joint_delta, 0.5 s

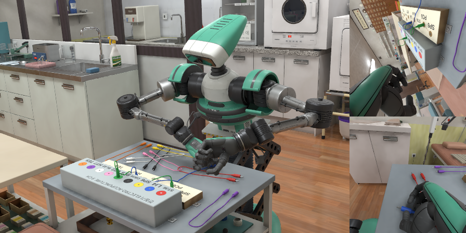R joints 92 31 -92 117 94 -43 18, 328 118 15, -50 18 -85, 34 94 0, 8, tips 18 30 107, 18 64 108, 6 43 75, -10 40 66, -21 39 59. L joints 95 73 -73 86 134 -36 -127, 705 351 174, 91 0 -42, 0 100 0, 12, tips 17 -28 107, 17 -66 108, 6 -43 74, -10 -40 66, -22 -40 59. Torso joints 113. Base. Camera 1573 1043 676, -71 -64 -28, -66 75 -5

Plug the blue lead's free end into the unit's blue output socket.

R482501481495460522514499t500500500i500500500m500500500r500500500l500500500 L500499500498501499499501t500500500i500500500m500500499r500500499l500500500 B500500500
